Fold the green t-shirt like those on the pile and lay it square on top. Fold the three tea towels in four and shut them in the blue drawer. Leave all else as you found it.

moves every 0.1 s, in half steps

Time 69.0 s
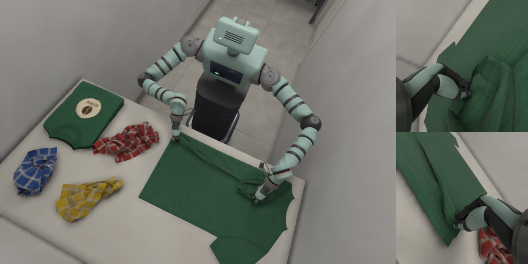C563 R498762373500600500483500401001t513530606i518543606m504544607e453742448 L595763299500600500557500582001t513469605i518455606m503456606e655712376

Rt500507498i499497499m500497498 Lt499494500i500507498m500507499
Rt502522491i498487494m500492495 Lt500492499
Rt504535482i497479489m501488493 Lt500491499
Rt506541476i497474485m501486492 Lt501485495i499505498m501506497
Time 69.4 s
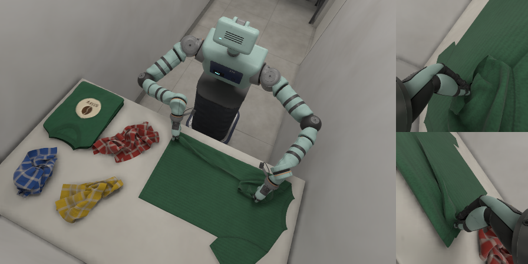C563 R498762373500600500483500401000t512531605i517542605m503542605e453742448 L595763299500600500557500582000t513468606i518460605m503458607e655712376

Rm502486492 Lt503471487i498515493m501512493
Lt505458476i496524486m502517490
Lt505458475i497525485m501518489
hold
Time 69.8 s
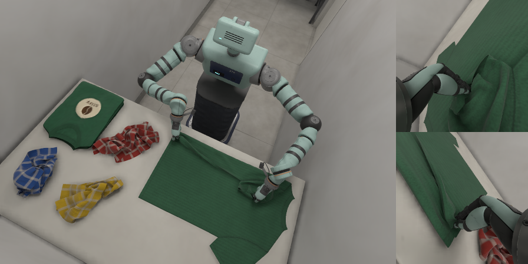C563 R498762373500600500483500401000t512531605i518542605m503543606e453742448 L595763299500600500557500582000t511463605i518462604m503457608e655712376

hold
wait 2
R497492498 L497488498
R492486493 L496478491
R489482487 L496472484
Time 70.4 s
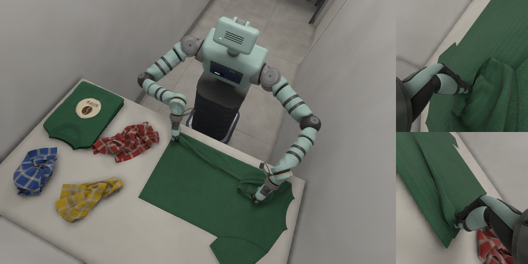C563 R497761372500600500483500401000t511531605i518542605m503543606e453741448 L595761298500600500557500582000t511463605i518463604m503457608e654712375

R487482483 L494472478
R484488479 L494482471
R481496477 L494494466
R482502478 L494504466
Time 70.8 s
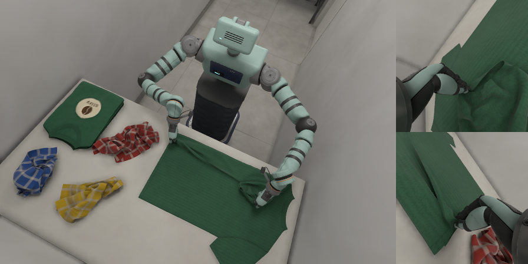C563 R494759367500600500483501401000t511531605i518542605m503543606e454740446 L593758291500600500557500582000t511463605i518463604m503457608e648713372

R486506480499500502500 L494510471
R489506487 L496510479
R494504494 L497506489
R498502499 L499502497
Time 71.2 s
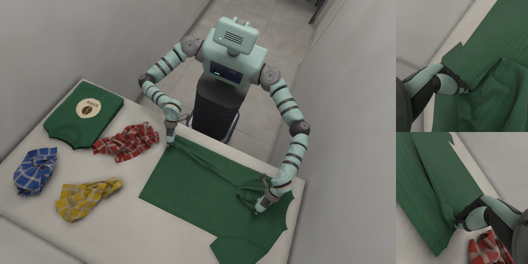C563 R491761364500600500483500401000t511531605i518541605m503543606e455741445 L592761286499600500557500582000t511463605i518463604m503457608e642716369

hold
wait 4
R498496503
hold
hold
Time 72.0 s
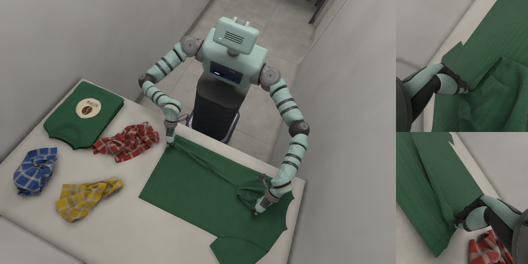C563 R491761364500600500483500401000t511531605i518541605m503544606e455741445 L593761286500600500557500582000t511463605i518463604m503457608e641716369

R501490505 L500486507
R504484509 L501476510
R505478515 L505468515
R507474520 L507466520
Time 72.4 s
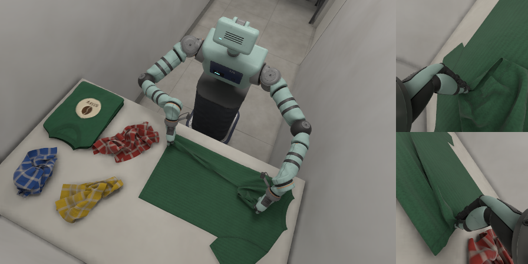C563 R492759365500600500483500401000t511531605i518541605m503544606e454740445 L593757287500600500557500582000t511462605i518463604m503457608e644714370

R510478527 L510472527
R511486529 L512482532
R510498527 L513498530
R509510521 L509514524
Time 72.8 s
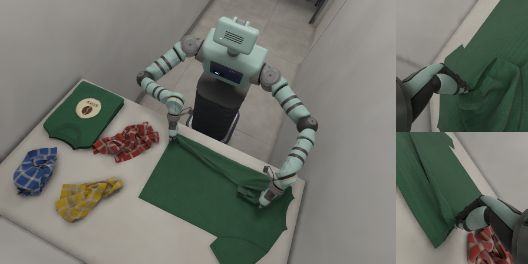C563 R494756370500600500483500401000t511531605i518541605m503543606e452738447 L596754293500600500557500582000t511462605i518463604m503457608e651711373

R503516511 L502524513
R497516501 L497530501
R498512496 L496522495
R498508496 L496512495
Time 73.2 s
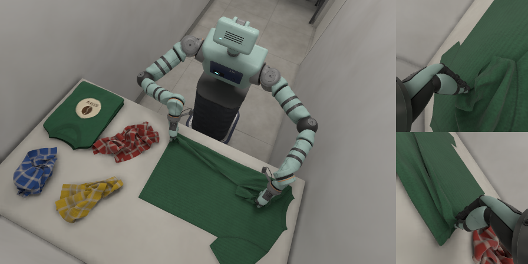C563 R494760371500600500483500401000t511531605i518541605m503544606e452740448 L596760293500600500557500582000t511462605i518463604m503457608e651714373

L498502499
L499498502
hold
hold
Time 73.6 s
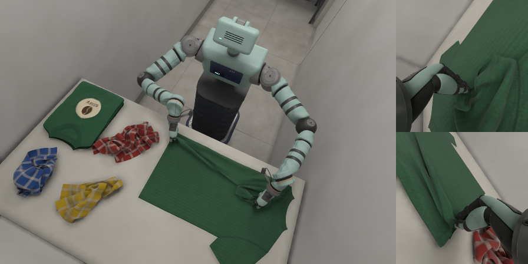C563 R494761370500600500483500401000t511531605i518541605m503544606e452741448 L596761292500600500557500582000t511462605i518463604m503457608e650715373

hold
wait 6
R500492504 L503480511500502500500
R502488508 L507462520
R504484514 L512448528500504500500e517472510
